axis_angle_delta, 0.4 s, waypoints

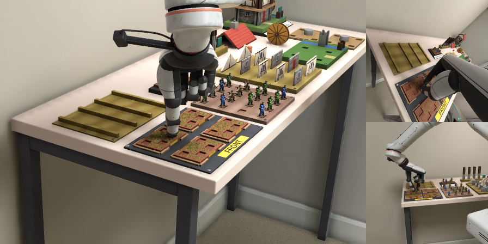R 656 224 36, 0 -3 -100, 24 -97 3, 0, tips 22 52 176, 23 81 179, 9 63 94, -14 59 84, -30 58 76. Camera 427 1264 501, 18 -90 -40, -98 -22 5

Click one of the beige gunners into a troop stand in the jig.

position: 0.0 0.0 0.0; gripper: 0.3; thumb: 0.0 -0.3 0.0; index: 0.0 0.4 0.0; middle: 0.0 0.0 0.0; ring: 0.0 0.0 0.0; little: 0.1 0.0 0.0
